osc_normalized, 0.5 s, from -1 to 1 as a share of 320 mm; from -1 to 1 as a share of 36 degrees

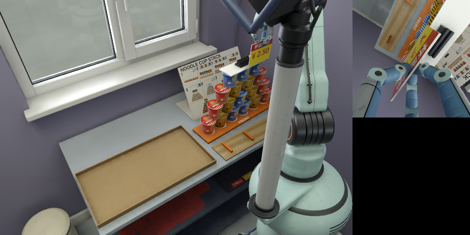R 458 -291 442, -3 -1 -100, 100 3 -3, 0, tips 0 -10 147, 6 5 146, -6 5 146. Base. Camera -333 659 1014, 65 -39 -65, -55 -84 -4

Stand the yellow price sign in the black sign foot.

[0.137, 0.154, 0.082, -0.005, 0.015, 0.023, 1.00, 0.000, 0.000, 0.000, 0.000, 0.000, 0.000, 0.000, 0.000, 0.000, 0.000, 0.000, 0.000]
